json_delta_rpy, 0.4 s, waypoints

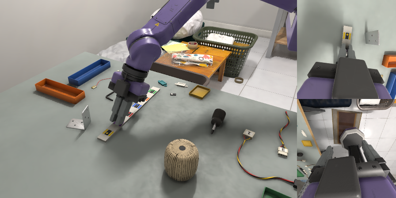R 420 61 223, 0 0 -100, 0 -100 0, 94. L 547 632 27, 22 40 -89, 97 -19 16, 9. Camera 250 1107 468, 33 -76 -56, -92 -39 -1

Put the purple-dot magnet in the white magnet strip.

{"right": {"position": {"x": -0.1, "y": 0.2, "z": 0.0}}, "left": {"position": {"x": 0.2, "y": -0.2, "z": -3.1}, "rotation": {"roll": -4.5, "pitch": 7.3, "yaw": 1.5}, "grip": 0.00}}
